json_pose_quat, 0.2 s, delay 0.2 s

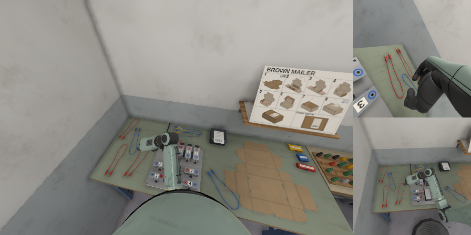R 510 242 152, 34 17 -93, -17 98 11, 14, tips 22 33 129, 23 79 130, 8 52 89, -13 48 80. Base. Head 7 46. Camera 110 10 893, 69 8 -72, 11 -99 0
{"arm": {"position": [0.510, 0.242, 0.152], "rotation": [0.178, -0.075, 0.979, 0.071], "gripper": 0.014, "thumb": [0.022, 0.033, 0.129], "index": [0.023, 0.079, 0.130], "middle": [0.008, 0.052, 0.089], "ring": [-0.013, 0.048, 0.080]}, "base": [0.000, 0.000, 0.000], "head": [0.115, 0.801]}

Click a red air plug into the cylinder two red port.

{"arm": {"position": [0.453, 0.304, 0.123], "rotation": [0.076, 0.073, 0.994, 0.037], "gripper": 0.013, "thumb": [0.022, 0.033, 0.128], "ring": [-0.014, 0.048, 0.080]}}
